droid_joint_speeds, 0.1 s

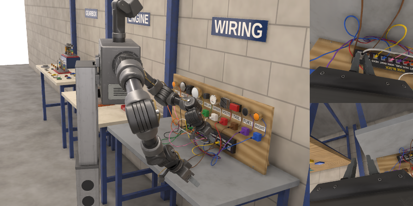R joints -5 80 -68 121 28 -24 58, 337 -424 137, 69 18 -71, -25 97 0, 30. L joints 45 5 -69 79 -50 -86 132, 576 37 134, 61 19 -76, -30 95 0, 12. Torso joints 937. Base. Camera -91 -1711 865, 18 95 -27, 98 -18 3

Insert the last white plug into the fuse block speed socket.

[-0.01, 0.00, 0.00, -0.01, 0.01, 0.02, 0.00, 0.73, 0.37, -0.14, -0.73, -0.90, 0.74, 0.89, -0.20, 1.00, 0.000, 0.000, 0.000, 0.00]
